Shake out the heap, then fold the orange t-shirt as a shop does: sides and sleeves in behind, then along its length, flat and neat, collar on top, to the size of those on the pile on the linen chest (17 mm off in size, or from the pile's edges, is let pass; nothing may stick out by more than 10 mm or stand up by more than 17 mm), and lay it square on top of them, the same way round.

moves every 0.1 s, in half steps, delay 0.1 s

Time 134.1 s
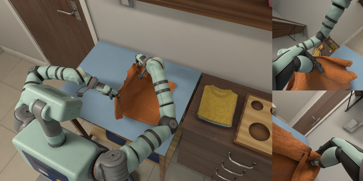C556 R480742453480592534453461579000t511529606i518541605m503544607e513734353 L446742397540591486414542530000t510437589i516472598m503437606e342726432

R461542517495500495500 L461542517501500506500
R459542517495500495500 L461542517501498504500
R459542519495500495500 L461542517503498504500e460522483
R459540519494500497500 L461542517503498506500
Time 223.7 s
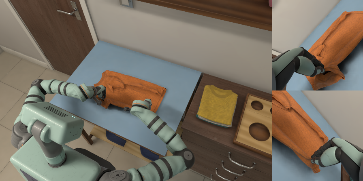C556 R489770393498600497542504591000t513533605i518541605m503540604e527739316 L429760412500600499458499409000t514468605i518459605m503463605e349731413

hold
hold
hold
hold
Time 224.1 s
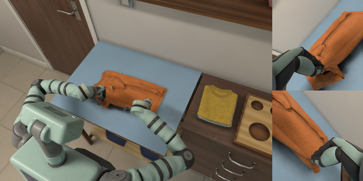C556 R489770393498600497542504591000t513533605i518541605m503540604e527739316 L429760412500600499458499409000t514468605i518459605m503463605e349731413

hold
hold
hold
hold
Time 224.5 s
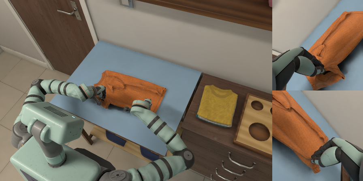C556 R489770393498600497542504591000t513533605i518541605m503540604e527739316 L429760412500600499458499409000t514468605i518459605m503463605e349731413

hold
hold
hold
hold
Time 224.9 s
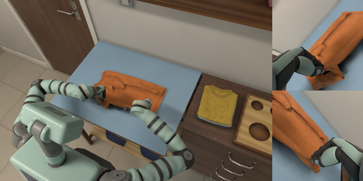C556 R489770393498600497542504591000t513533605i518541605m503540604e527739316 L429760412500600499458499409000t514468605i518459605m503463605e349731413

hold
hold
R500496500498500500500 L501494504
R501496504 L505492511498500502500
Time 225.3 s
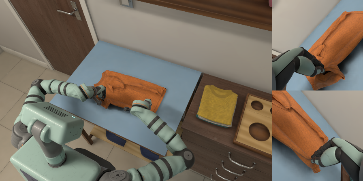C556 R489770393498600497542504591000t513534605i518541605m503540604e527739316 L429760412500600499458499409000t514468605i518459605m503463605e349731413

R501494506496500501500 L508492515496500503500
R503494508496500503500 L510492519494500503500
R505494511494500503500 L511490526492500503500
R506494513494500503500 L514490530492500503500
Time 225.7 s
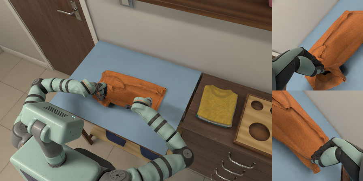C556 R490769395497600493542508591000t513534605i518541605m503540604e526739318 L431759417498600495458494409000t514468605i518459605m503463605e350730414

R506496515494500503500 L516492532492500503500
R506496515492500503500 L516494532491500505500
R508496515492500503500 L516496534491498505500
R508498517493500505500 L516496534491500505500
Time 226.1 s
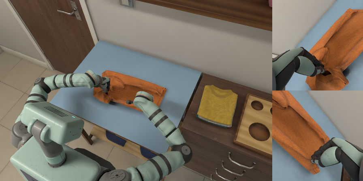C556 R491769399494599487541515590000t513534605i518541605m503540604e525737321 L434758424494599487459486410000t514468605i518459605m503463605e354729414

R508498517493500505500 L516496532491500505500e529508498
R508498515492500503500 L516498532492500503500
R508500517492500503500 L514502534492500503500
R508504517489500505500 L514506534491500505500
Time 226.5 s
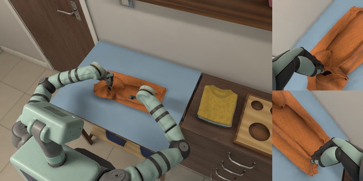C556 R493769403491598480541522589000t513534605i518541605m503540604e523736325 L438758432491597479460477411000t514468605i518458605m503463606e359729414

R508504517489500505500 L516510532491500505500
R508504517492500503500 L514512532492500503500
R508504515492500503500 L512514530492500503500
R506506513491500505500 L511516526492500503500
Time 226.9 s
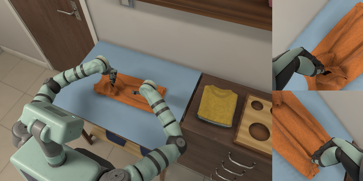C556 R495771407488595472540530587000t513534605i518542605m503540604e520735329 L441761440487595472461469413000t514468605i518458605m503462606e366730414

R507506511491500505500 L511518524492500503500
R505506511494500503500 L509520521494500503500
R505508511494500501500 L508524519494500503500
R505510509494500503500 L506526517494500503500
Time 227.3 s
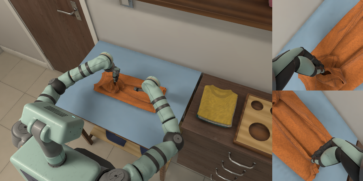C556 R497773410485593466539537584000t513534605i518542605m503541604e517734333 L444766445484593466461462416000t514468605i518458605m503462606e372730412

R503510506494500503500 L504526513496500503500
R503508504496500501500m501490494 L503524510496500503500
R502506502496500501500 L501518506
R500504502 L502512502498500500500
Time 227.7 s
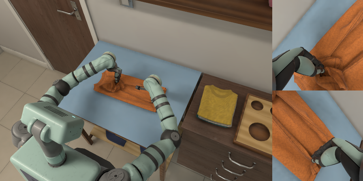C556 R498776411483591462538542583000t512536604i518542605m504539604e515735336 L445773448482590461463457418000t514468605i518458605m503462606e378732411

hold
R500496498500500500500 L498498500
hold
R498496498
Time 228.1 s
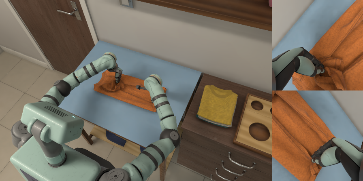C556 R498777412482590461537543582000t512536604i518542605m503539604e514735337 L445774449482590460462457418000t514468605i518458605m503462606e379732410

hold
hold
Rt506533479
hold
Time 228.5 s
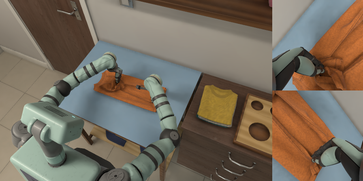C556 R498777412482590461537543582000t512536604i518542605m503539604e514735337 L445774449482590460462457418000t514468605i518458605m503463605e379732410

hold
hold
hold
hold
